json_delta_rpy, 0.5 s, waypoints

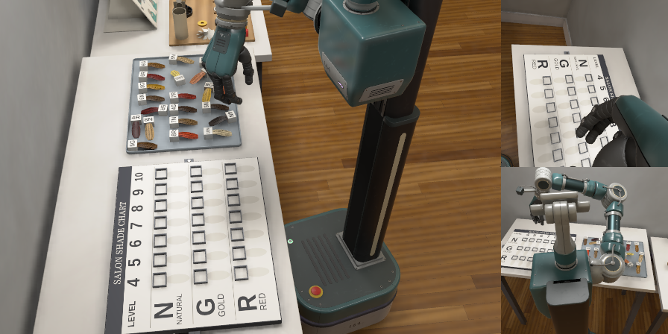R 380 120 342, -32 -8 -94, 78 55 -31, 35, tips 15 22 124, 23 72 125, 6 72 125, -10 41 66, -22 39 60. Base. Camera 669 978 1070, -23 -65 -73, -94 34 0

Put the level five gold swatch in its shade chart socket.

{"arm": {"position": {"x": 138.5, "y": -111.5, "z": -83.6}, "rotation": {"roll": 10.4, "pitch": -4.0, "yaw": 25.0}, "thumb": {"thumb_x": 0.1, "thumb_y": 0.4, "thumb_z": 0.1}, "index": {"index_x": 0.1, "index_y": -0.4, "index_z": 0.0}, "middle": {"middle_x": 0.0, "middle_y": -0.8, "middle_z": 0.1}, "ring": {"ring_x": -0.1, "ring_y": 0.4, "ring_z": 0.1}, "little": {"little_x": 0.2, "little_y": 0.1, "little_z": 0.0}}, "base": {"forward": -0.2, "left": -0.1, "turn_left": 0.0}}
